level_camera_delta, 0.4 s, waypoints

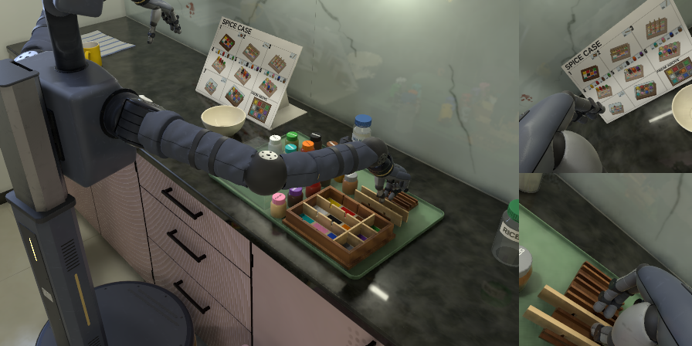R 344 905 1195, 1 100 0, 76 -1 65, 12, tips 15 34 125, 24 60 126, 6 61 125, -10 40 66, -22 40 59. L -302 626 1673, 0 100 0, -64 0 -77, 96, tips 15 12 123, 21 -106 124, 4 -106 125, -13 -107 122, -28 -104 102. Base. Camera 960, 0 57 82, 100 0 0

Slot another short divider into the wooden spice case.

R500512500t499500500i500500500m500500500r500501499l501500500 L501500500 B500500501
